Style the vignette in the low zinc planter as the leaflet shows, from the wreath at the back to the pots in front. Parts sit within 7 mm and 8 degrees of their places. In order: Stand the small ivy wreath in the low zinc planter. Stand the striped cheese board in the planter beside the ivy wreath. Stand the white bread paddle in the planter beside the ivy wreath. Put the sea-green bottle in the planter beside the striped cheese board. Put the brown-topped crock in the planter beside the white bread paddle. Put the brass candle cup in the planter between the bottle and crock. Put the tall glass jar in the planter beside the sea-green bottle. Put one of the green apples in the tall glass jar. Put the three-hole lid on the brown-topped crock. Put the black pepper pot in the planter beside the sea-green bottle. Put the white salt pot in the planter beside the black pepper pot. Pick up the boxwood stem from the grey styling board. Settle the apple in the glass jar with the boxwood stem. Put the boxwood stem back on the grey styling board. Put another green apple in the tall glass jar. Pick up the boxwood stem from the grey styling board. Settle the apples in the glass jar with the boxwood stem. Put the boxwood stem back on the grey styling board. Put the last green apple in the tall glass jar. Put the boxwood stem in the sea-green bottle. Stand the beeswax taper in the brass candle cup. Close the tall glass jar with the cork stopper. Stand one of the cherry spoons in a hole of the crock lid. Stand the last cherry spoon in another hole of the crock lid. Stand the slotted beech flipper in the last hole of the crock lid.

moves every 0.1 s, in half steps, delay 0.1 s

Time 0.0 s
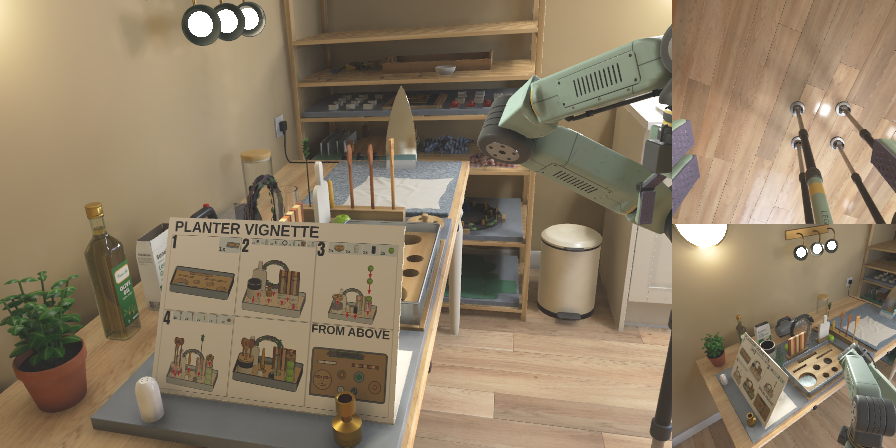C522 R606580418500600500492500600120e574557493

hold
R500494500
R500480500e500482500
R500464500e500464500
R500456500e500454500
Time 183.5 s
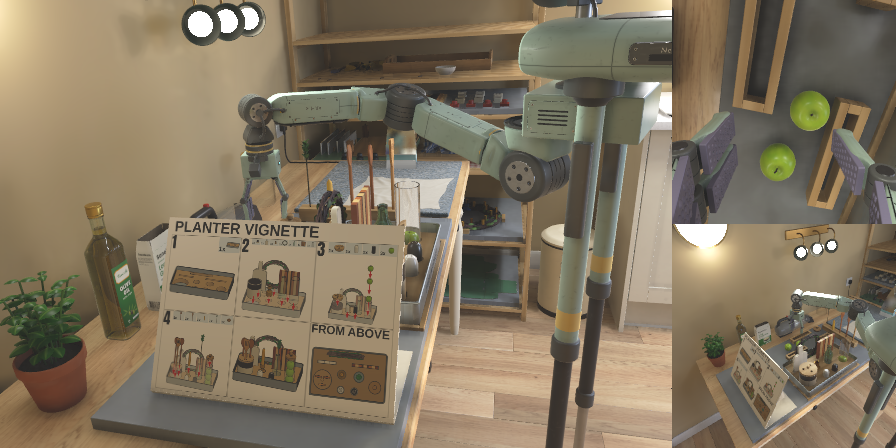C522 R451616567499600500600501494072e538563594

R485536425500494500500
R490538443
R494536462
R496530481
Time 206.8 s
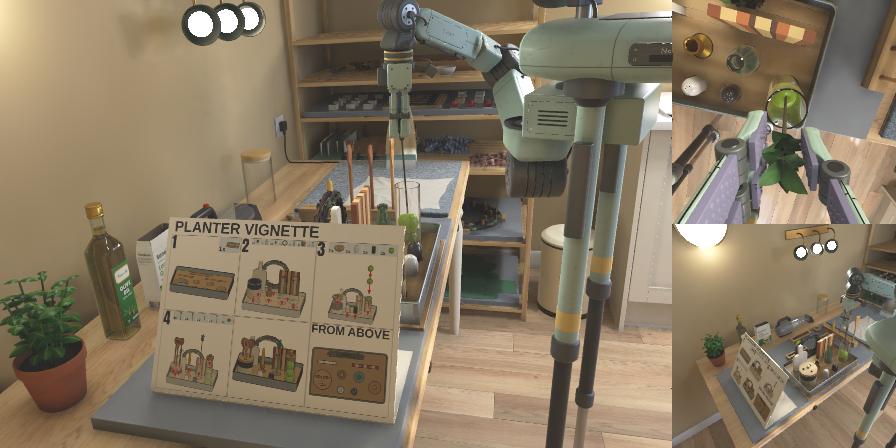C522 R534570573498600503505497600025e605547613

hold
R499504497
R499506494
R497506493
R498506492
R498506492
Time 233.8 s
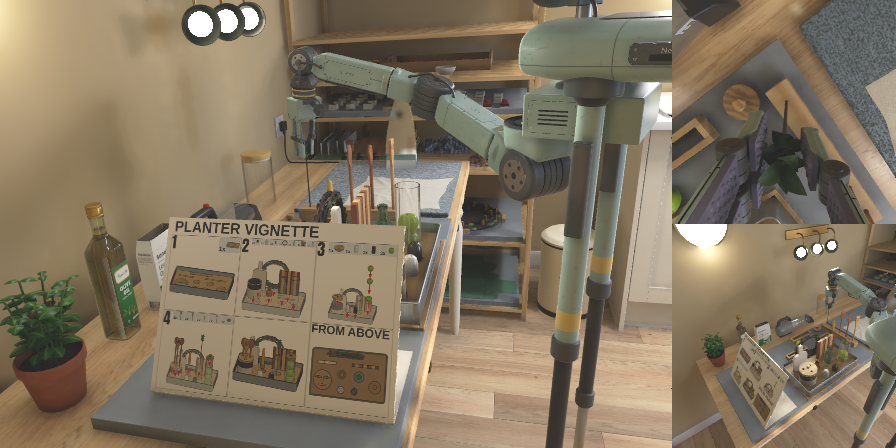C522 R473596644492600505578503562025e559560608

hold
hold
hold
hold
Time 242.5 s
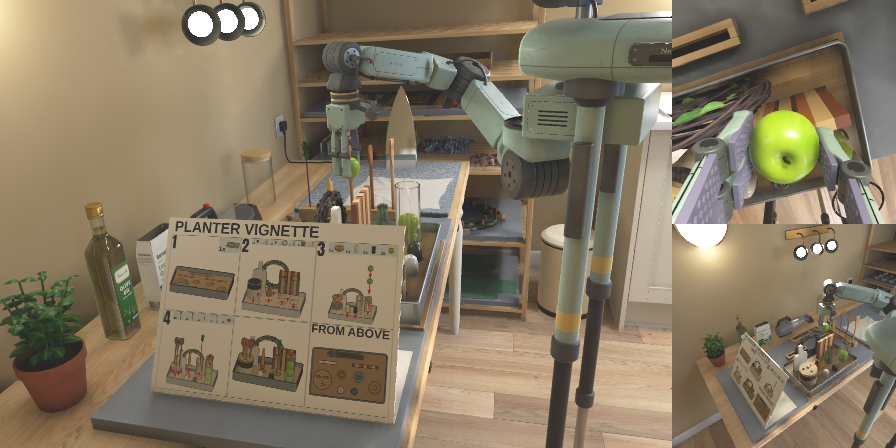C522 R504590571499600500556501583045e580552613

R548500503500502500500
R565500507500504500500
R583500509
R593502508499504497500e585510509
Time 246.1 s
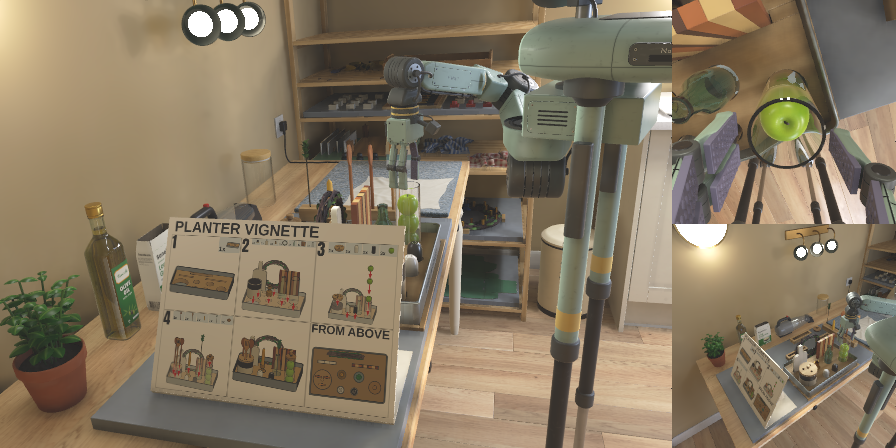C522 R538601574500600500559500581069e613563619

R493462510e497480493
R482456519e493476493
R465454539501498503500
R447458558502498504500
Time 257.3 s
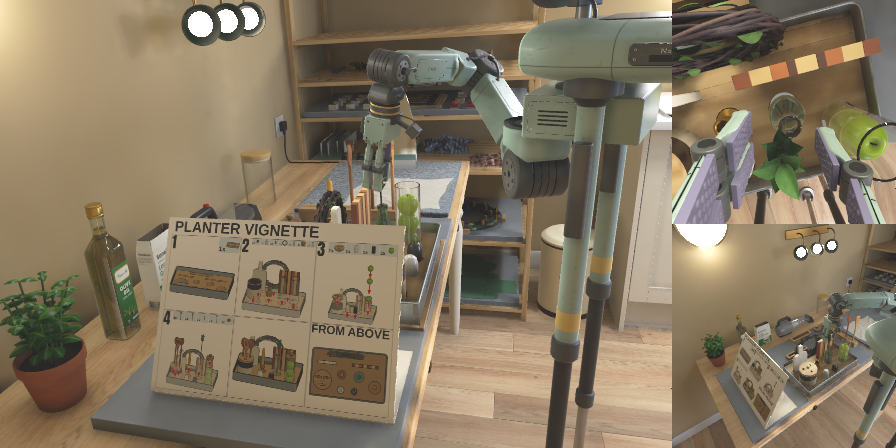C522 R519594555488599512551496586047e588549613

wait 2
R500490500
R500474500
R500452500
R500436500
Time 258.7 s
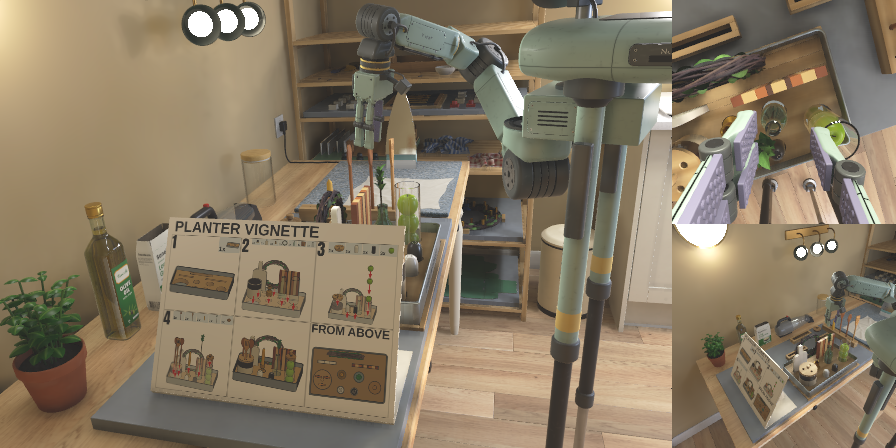C522 R516572566490599511559497580040e590542609

R466508595497538498500
R465510597497538498500
R467512593498538499500
R469510587498536499500
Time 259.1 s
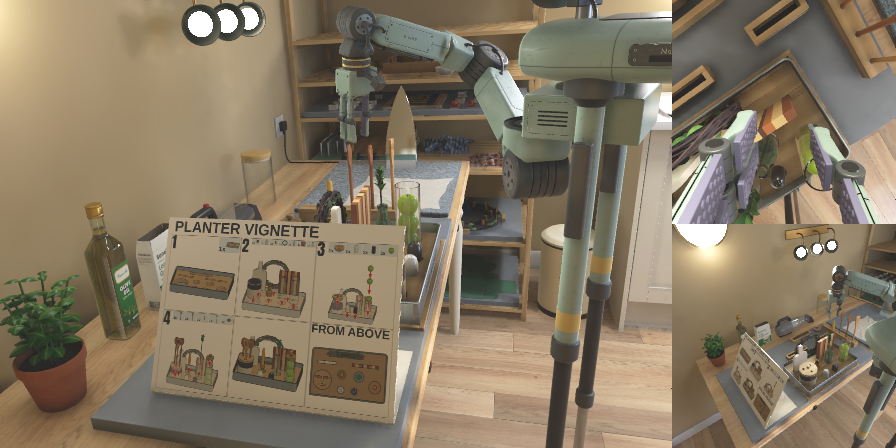C522 R508573586495599510578497562040e590544611

R469510583497534501500
R468512584497534501500e484502499
R468514589497536501500
R465512592497538501500
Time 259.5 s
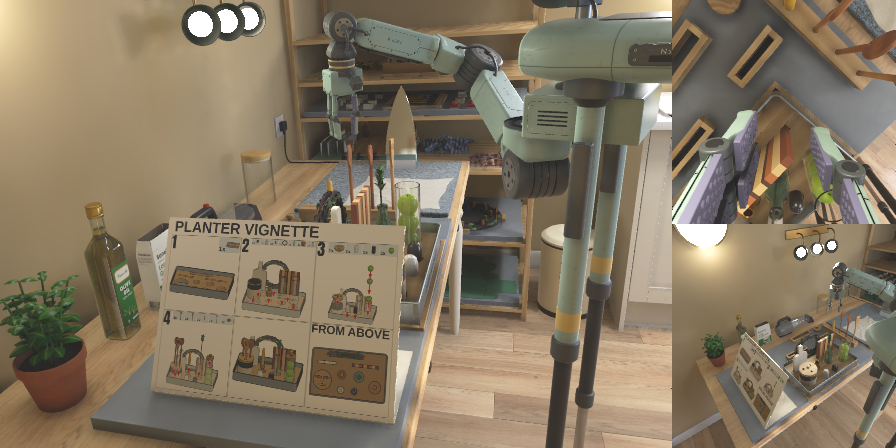C522 R502575604499600508592498540040e587545611

R465514592497538501500
R465518592497538501500
R468534584499538502500
R472554575499536502500
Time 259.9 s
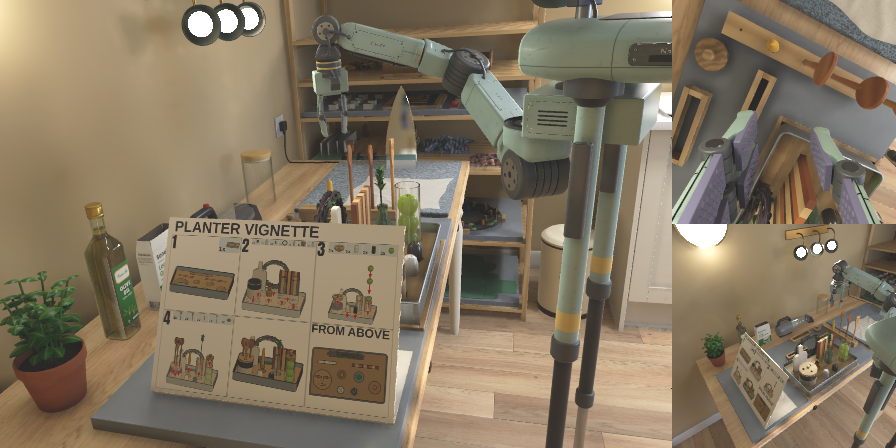C522 R495578623501600504599498514040e578547610

R478574559498536503500
R482586546498538503500
R488588528498534503500
R491588518499526502500
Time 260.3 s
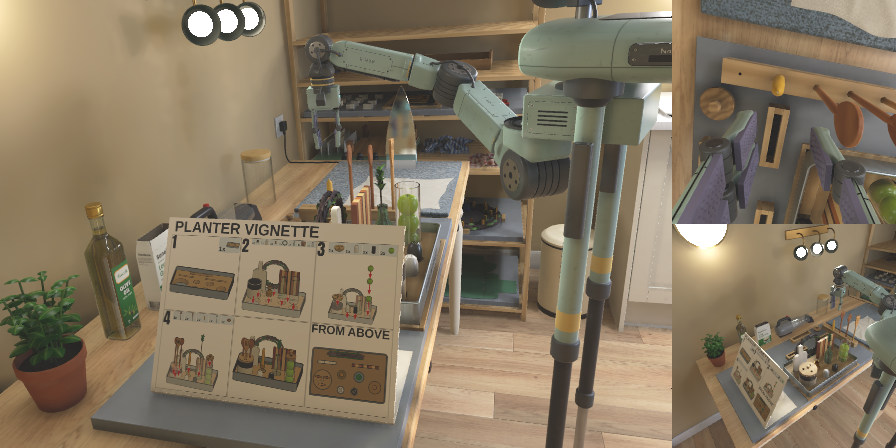C522 R490592636501600501599499487040e573555612

R496576509499516502500
R498558503499508502500
R501538503
R500524500
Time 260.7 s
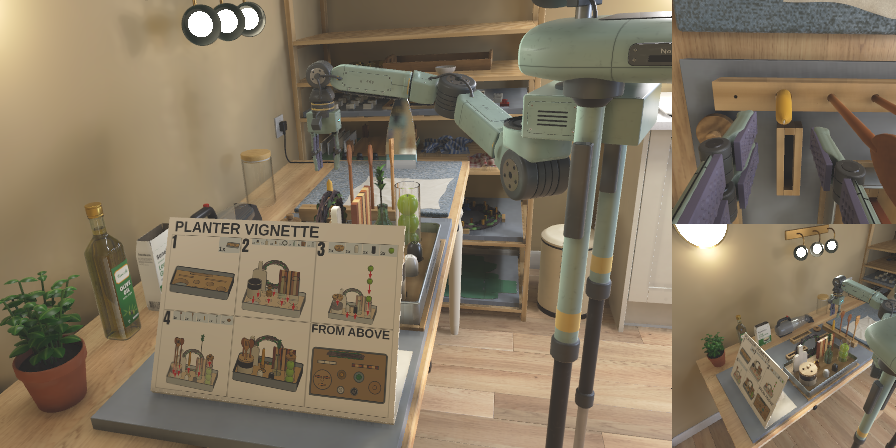C522 R489608639500600500596500473040e574562616

R500510500
hold
R498500499
hold
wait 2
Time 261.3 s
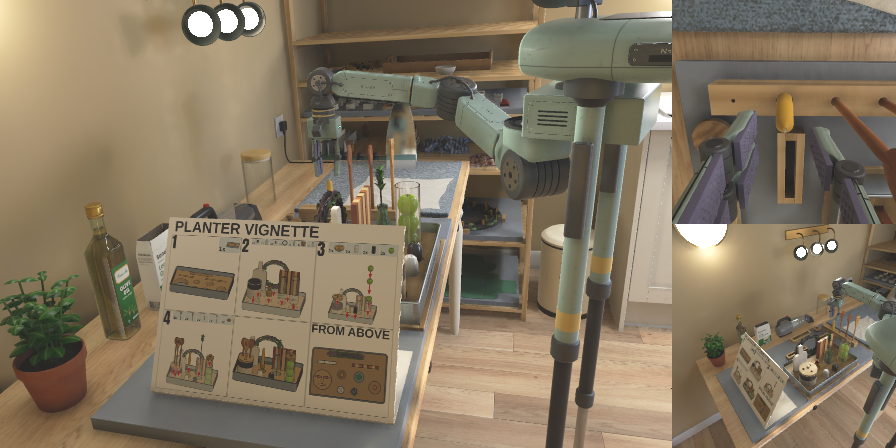C522 R489611639500600500596500473040e575564616

R500508500
R500520500
R502538501
R502552501
R502552501
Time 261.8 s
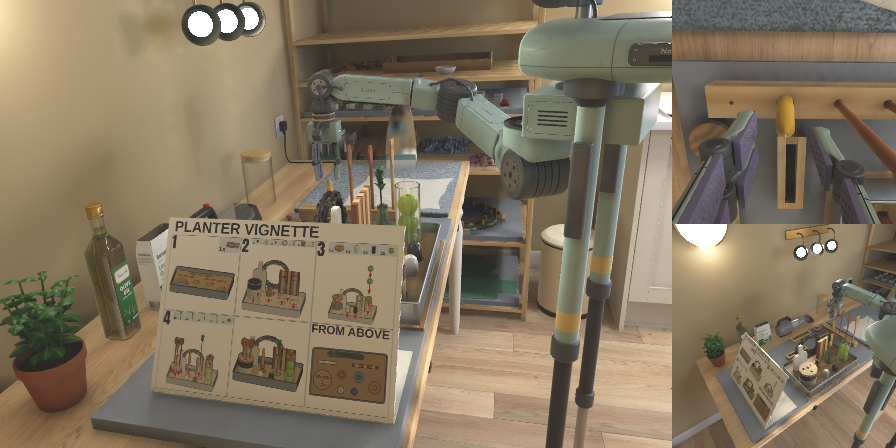C522 R489615639500600500596500473040e576566617

R500546500
R500532500
R500520500
hold
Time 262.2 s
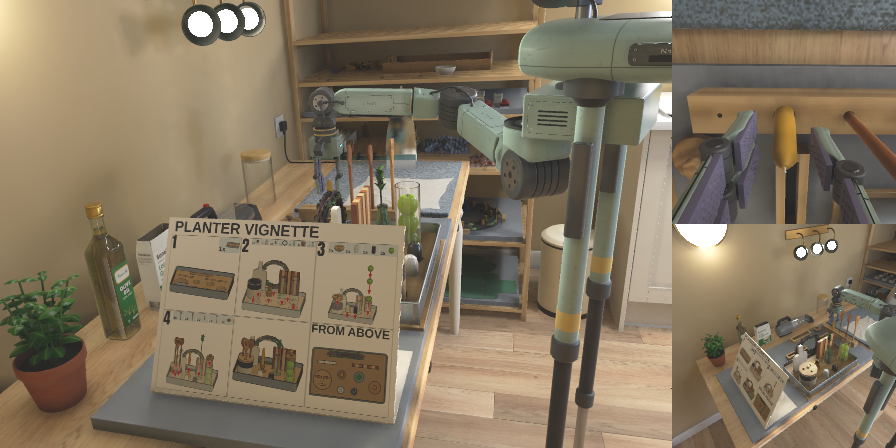C522 R489624639500600500596500473040e576570618

hold
R500500500
R500500500500502500467
hold
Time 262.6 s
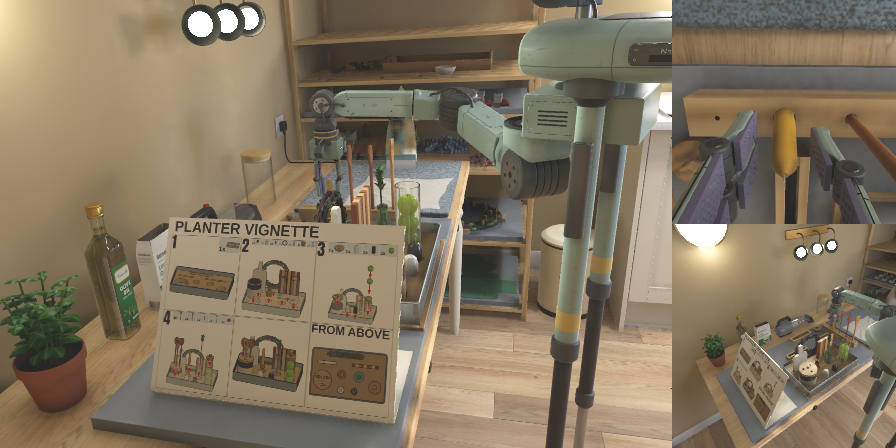C522 R489626639500600500596500473040e577571619

R500500500500500500500
hold
hold
hold
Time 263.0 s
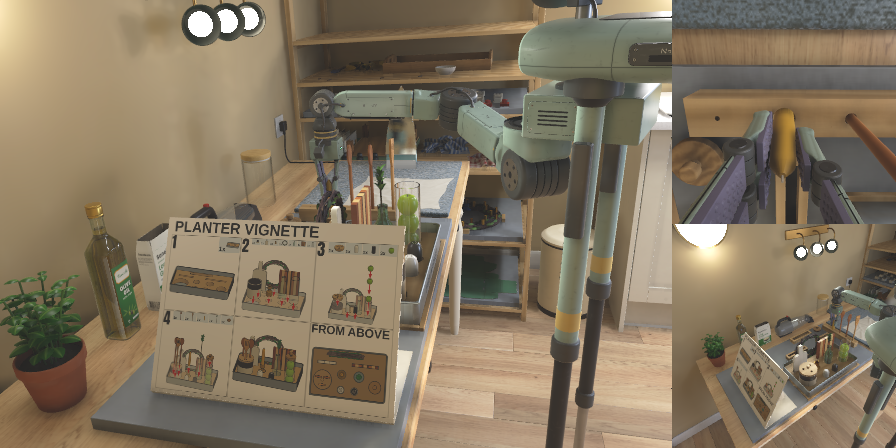C522 R489626639500600500596500473017e577571619

hold
hold
hold
hold
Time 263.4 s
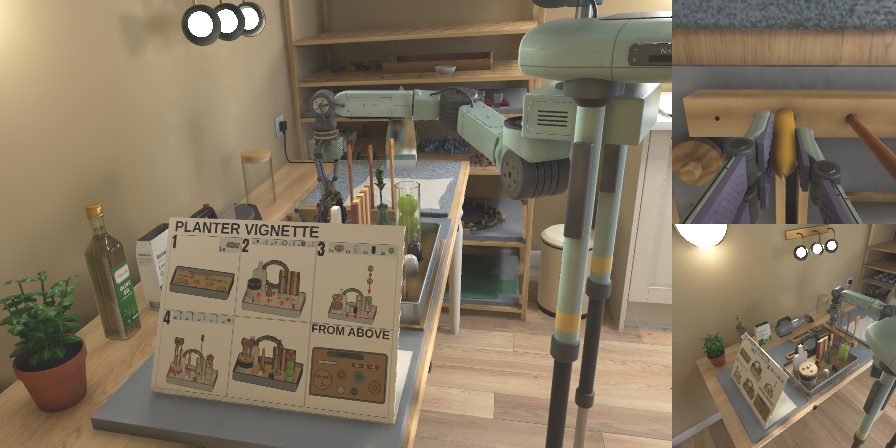C522 R489626639500600500596500473016e577571619

hold
hold
R500488500
R500474500
R500460500
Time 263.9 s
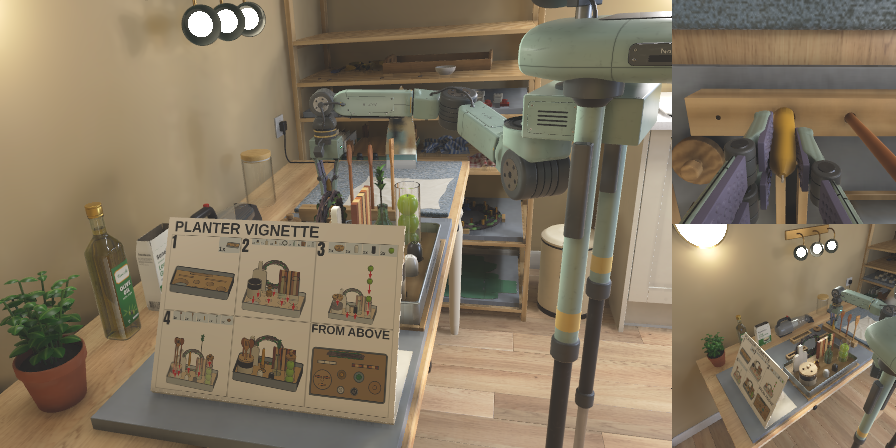C522 R489624639500600500596500473016e577570619

R501450498
R498440499
R499434497
R501420491
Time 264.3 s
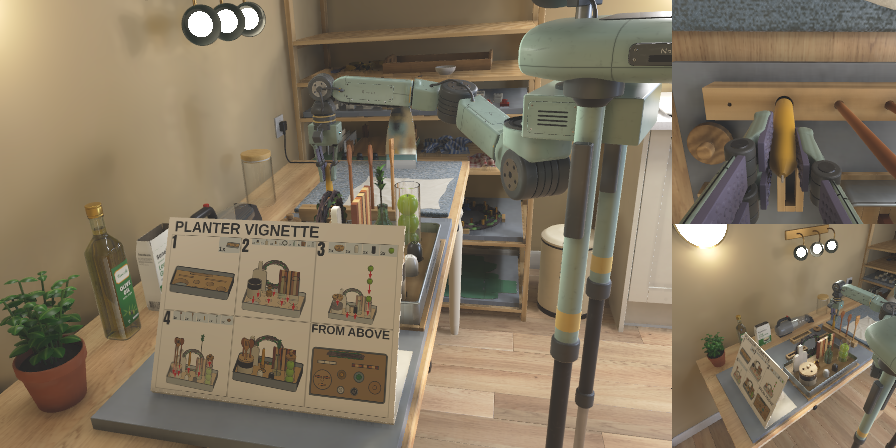C522 R489613639500600500596500473016e576566617

R503406481
R506404461
R508412441
R511428421
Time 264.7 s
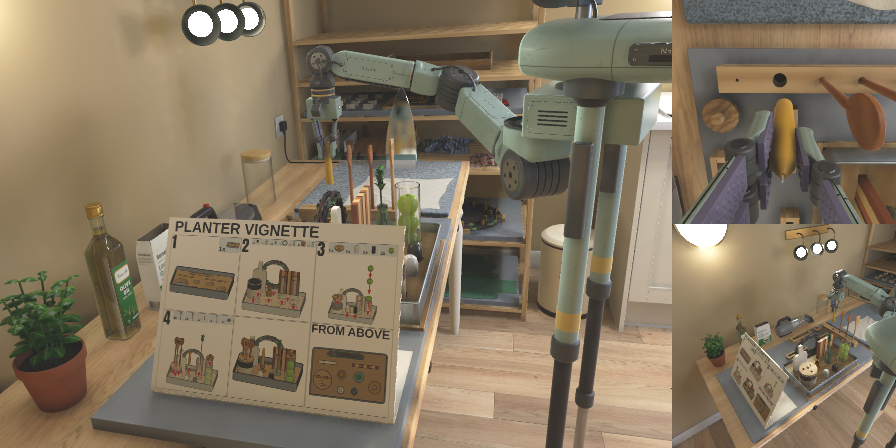C522 R490594633500600500596500473016e575557614

R512444405
R515464397
R517476391
R518482390e519472489
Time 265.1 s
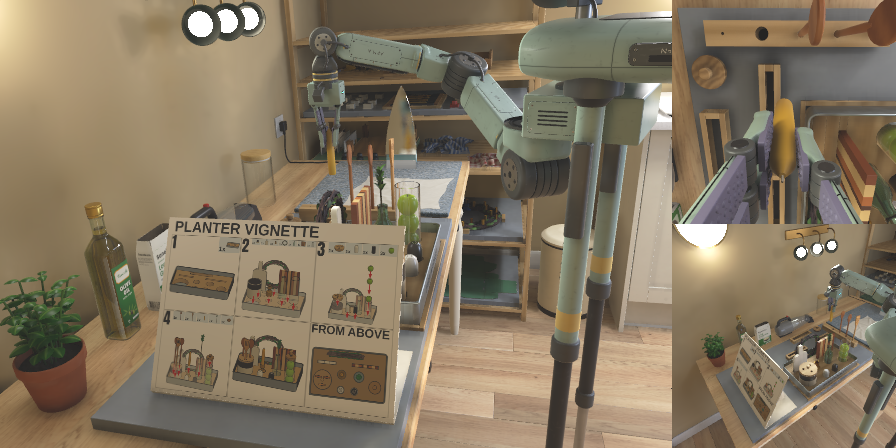C522 R493583613500600501596501473016e579549611

R518484390e507484493
R516484400e494502501
R515486412498500499500e491502499
R519486410
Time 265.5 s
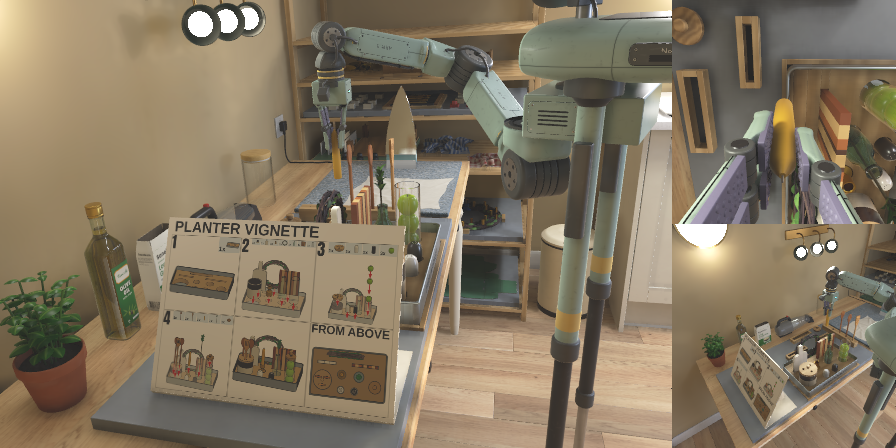C522 R497580591500600501596501473016e581546610

R524486406
R528486399e487502498
R532486394e479504498
R533490392e479496491
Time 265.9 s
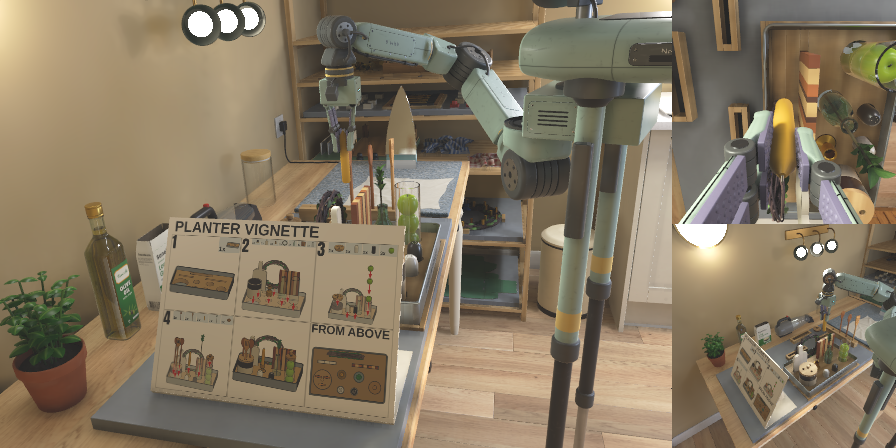C522 R502577571499600501596501473016e580544608

R533494392e468500491
R532506397e462506492
R530522404e466502490
R524544417e458524499
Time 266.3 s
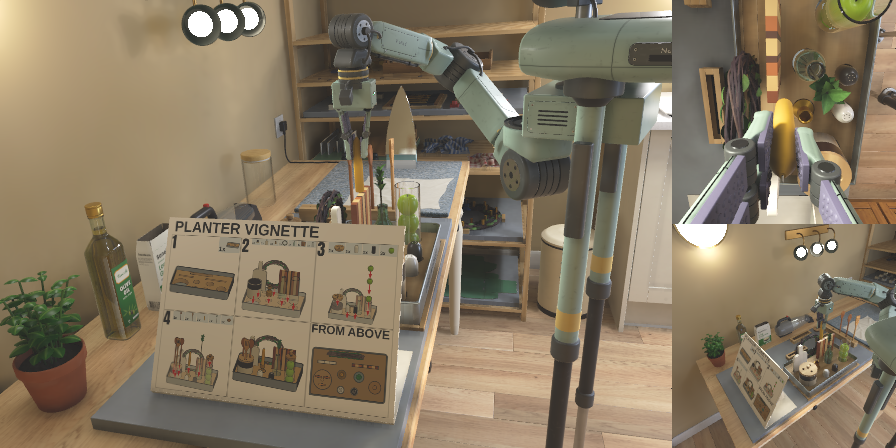C522 R509577549500600501596500473016e574543606

R519560431e457534503
R513572456
R510576471
R505564484
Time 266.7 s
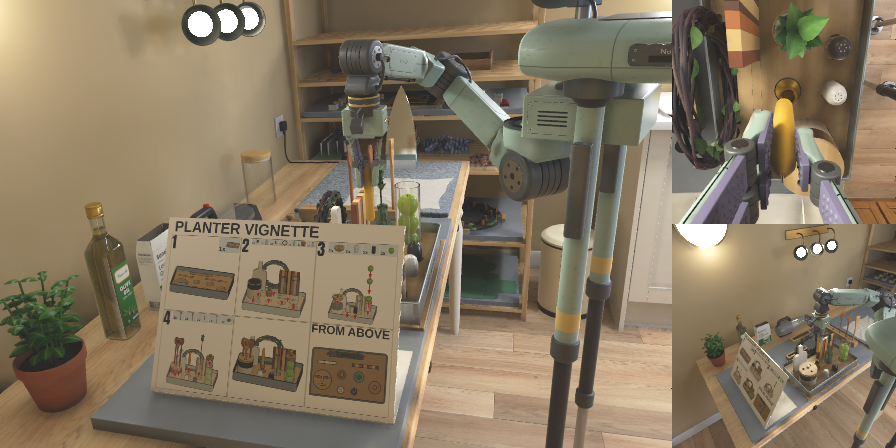C522 R513590536500600501596500473016e566548606

R502550494
R499536497
R500522500
R500510500
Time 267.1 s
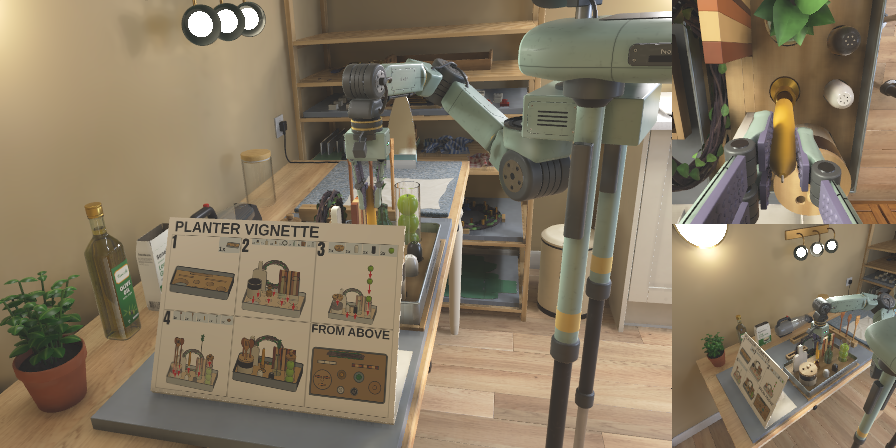C522 R514600535500600500596500473016e565552608

hold
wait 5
R500508500
R501518498
R501526498
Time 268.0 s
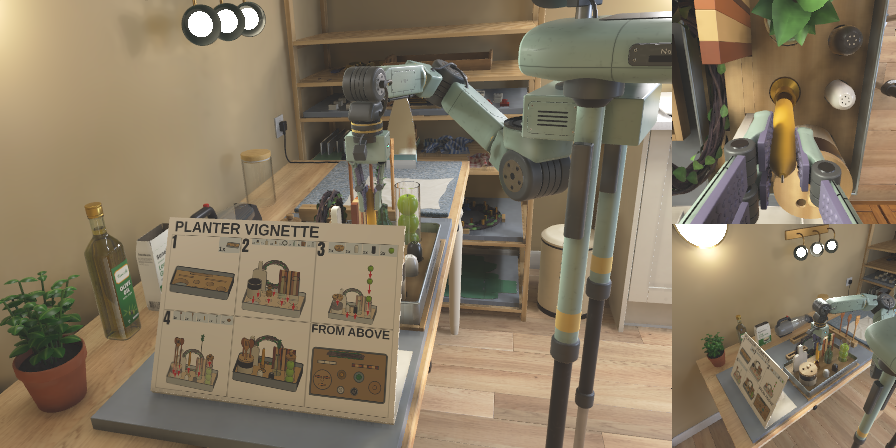C522 R514601535500600500596500473016e565553608

R503530499
R501524498
R500516500
hold
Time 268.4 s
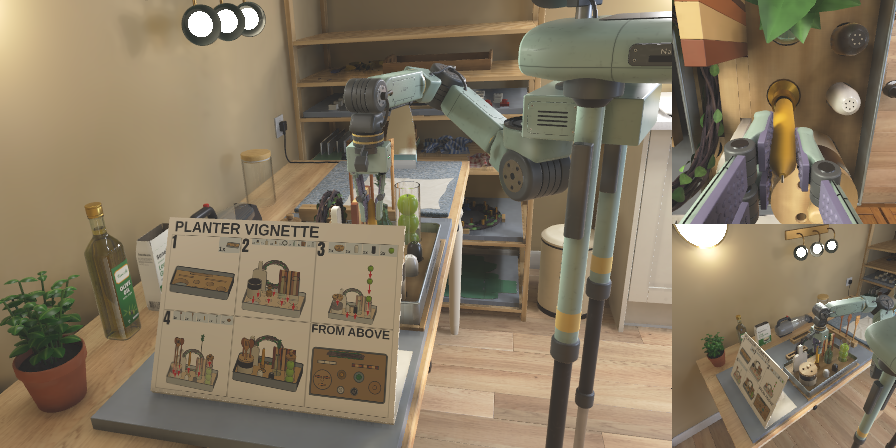C522 R514606534500600500596500473016e564555609

hold
R500500500
hold
R500502500
R500506500
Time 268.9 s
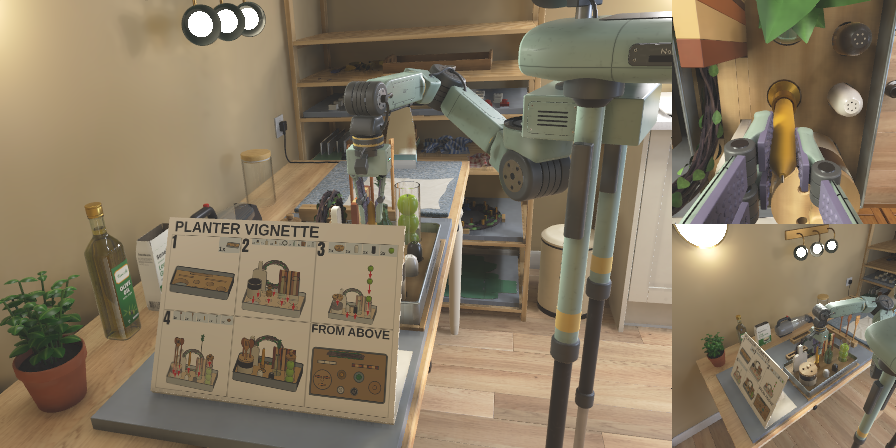C522 R514608534500600500596500473016e564555609

R500512500
R500518500
R500520500
R500516500
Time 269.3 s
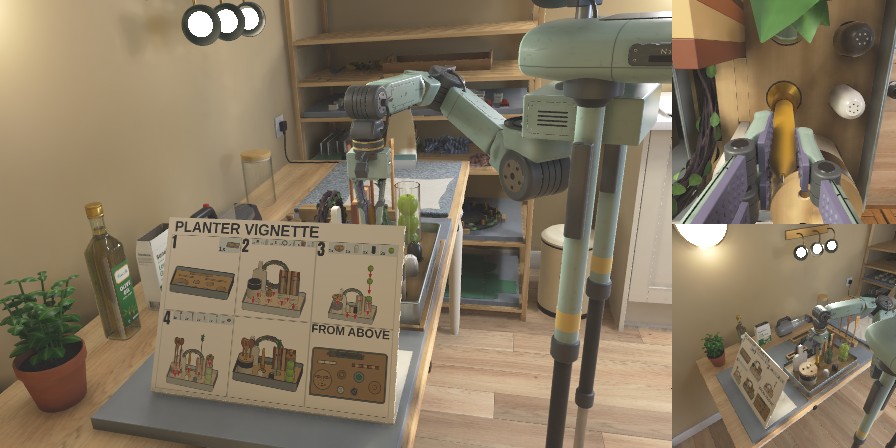C522 R514610534500600500596500473016e564556609

R500512500
hold
hold
R500502500500500500516
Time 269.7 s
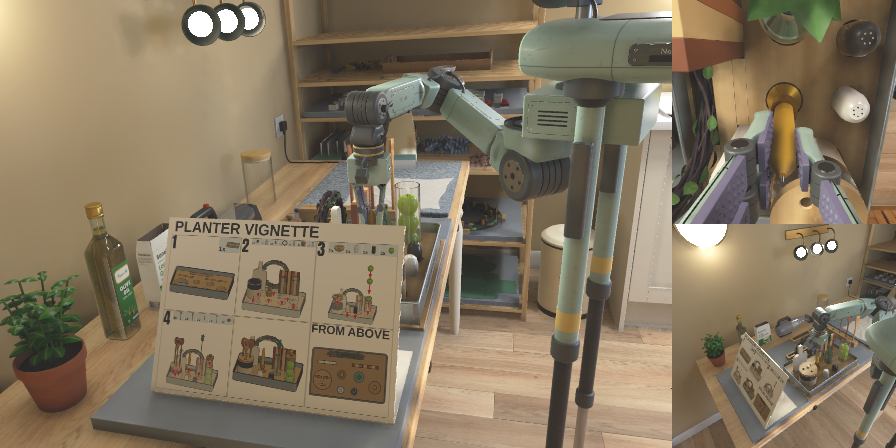C522 R514612534500600500596500473016e564557609

hold
hold
hold
hold
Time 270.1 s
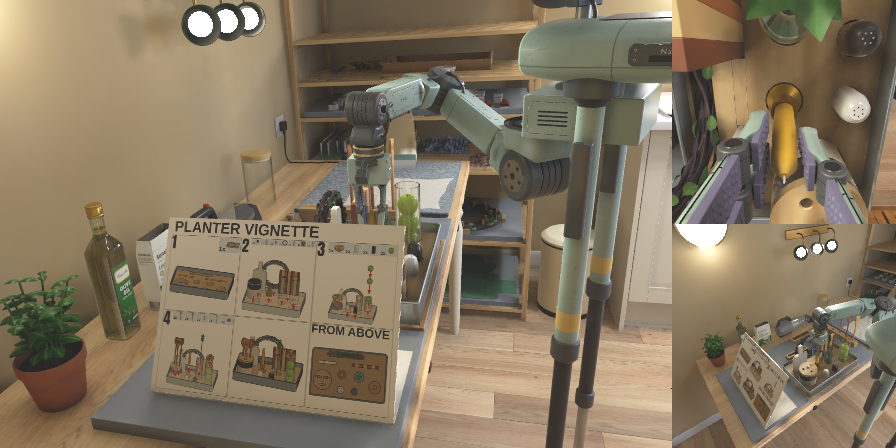C522 R514613534500600500596500473026e564557609

hold
hold
hold
R500488500
R500474500
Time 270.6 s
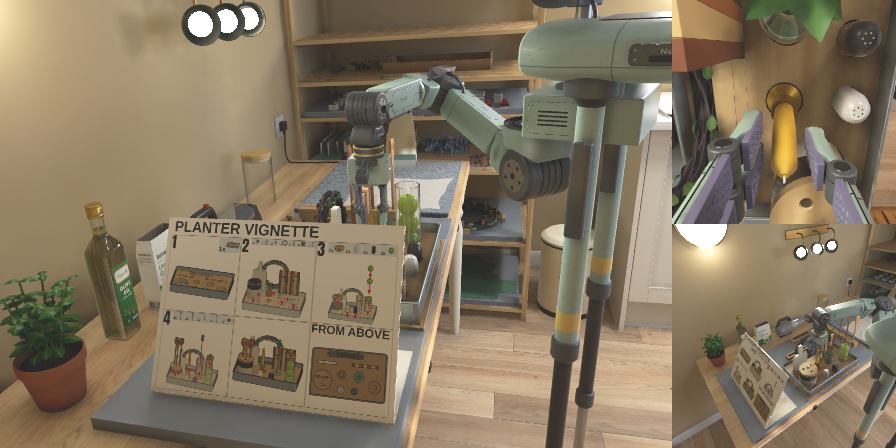C522 R514612534500600500596500473032e564557610

R500450500
R500432500500500500510
R497424505
R491428513500502500500
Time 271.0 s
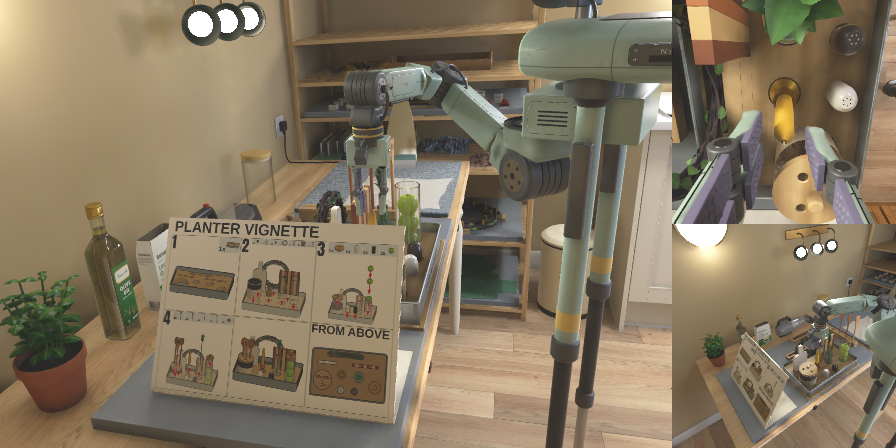C522 R514601534500600500596500473035e565553608

R481438533501504498500
R469450551501506498500
R456466574503508499500
R447480587504512501500
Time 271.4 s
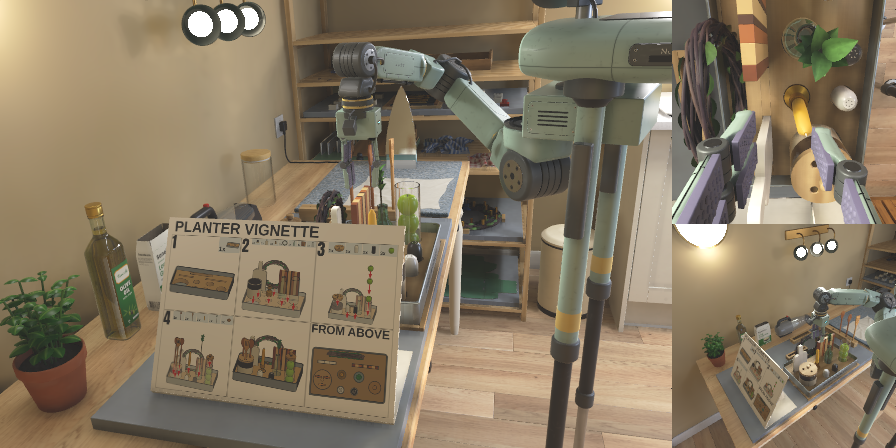C522 R509588543500600500595500470042e567550607

R443490594506514499500
R440496597504514498500
R440502597504514498500
R444504595504512501500
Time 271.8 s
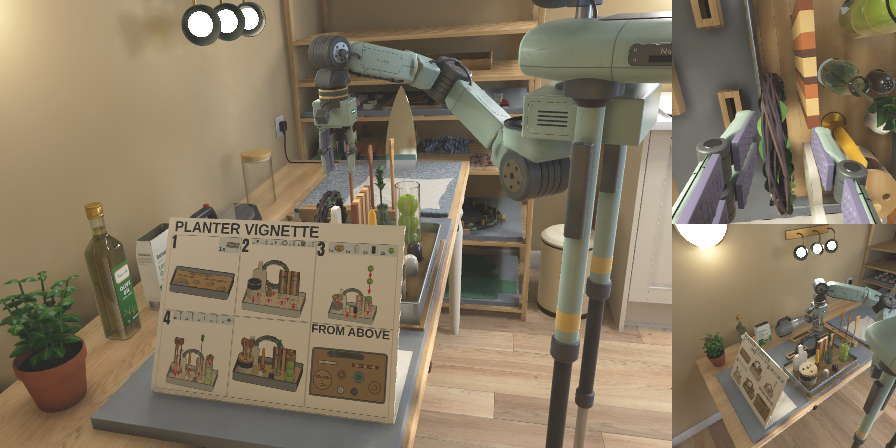C522 R497586562502600502592499461042e568551608

R454504580504510501500
R460504572504510501500
R460506572504510501500
R456506581506510499500
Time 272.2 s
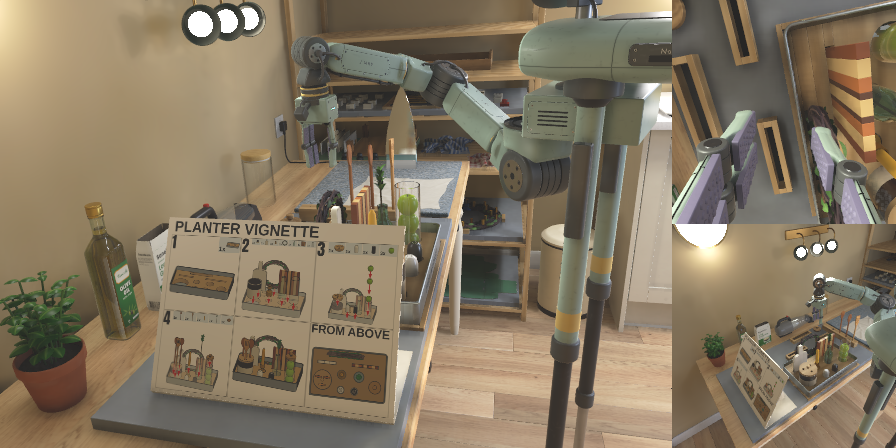C522 R487587579503600504588499453042e566553608

R452504591506512499500
R448504597504514501500
R446506601504514501500
R447510599506512499500
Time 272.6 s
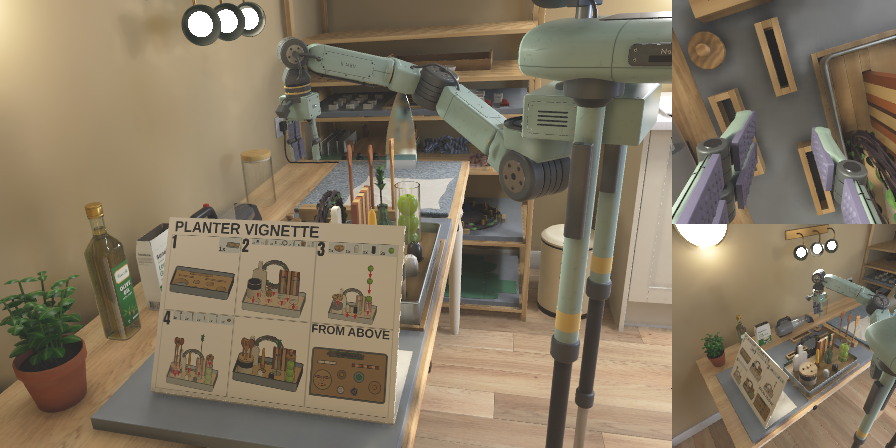C522 R476588599505600505584499445042e560554606

R446522596506512499500
R449538591506514499500
R455560578506514499500
R462580568506514499500
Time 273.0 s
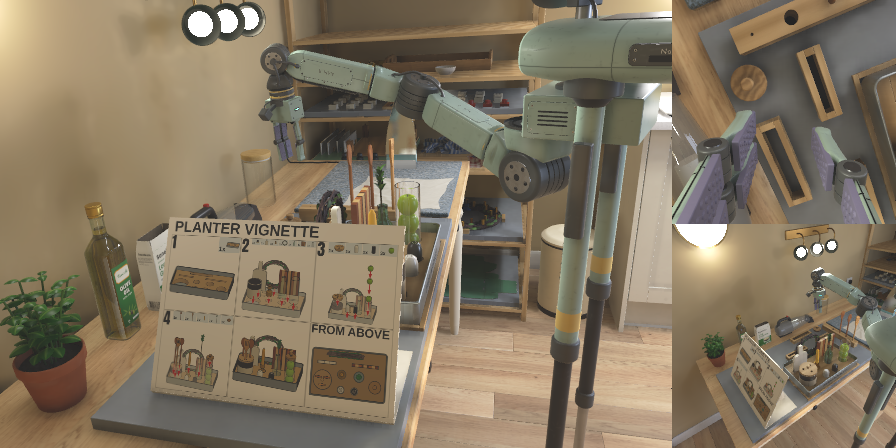C522 R466593618507599507578499437042e548557600

R470594549507512500500
R477604538507512500500
R483604525504510501500
R489594517503508499500
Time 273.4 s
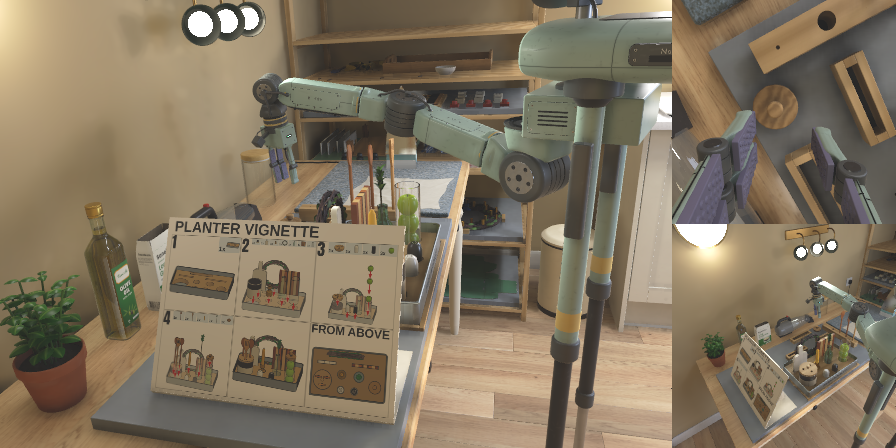C522 R460613628509599509572500430042e540567597

R494580508
R496562502502502501500
R499540502
R499524502
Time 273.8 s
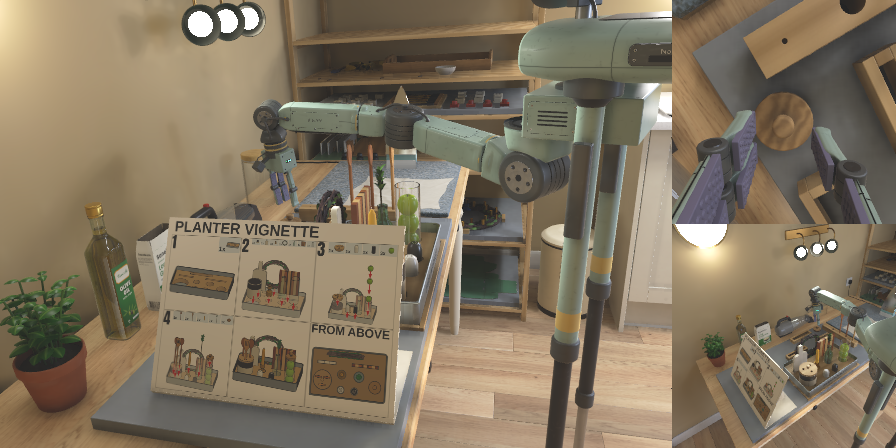C522 R459629630510599510570500428042e539576599

hold
hold
hold
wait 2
R499510497
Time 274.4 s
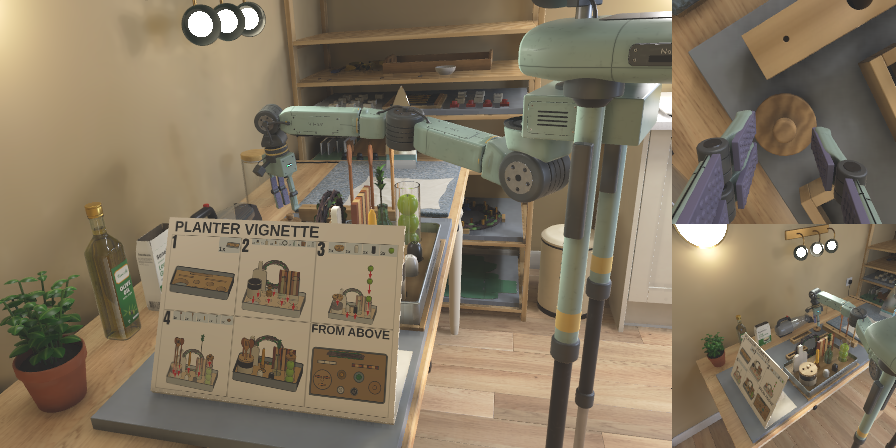C522 R459631630510599510570500428042e540577600

R499522497
R500534500
R500538500
R500532500
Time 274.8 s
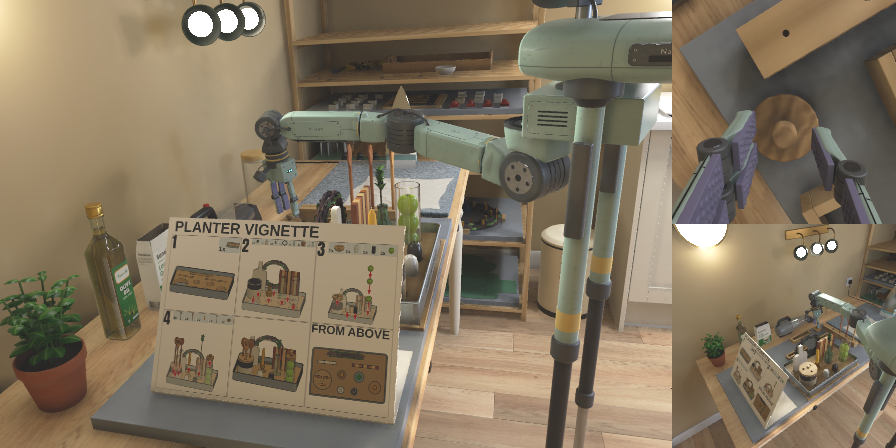C522 R459636630510599510570500428042e540579600

R500520500
R500508500
hold
hold
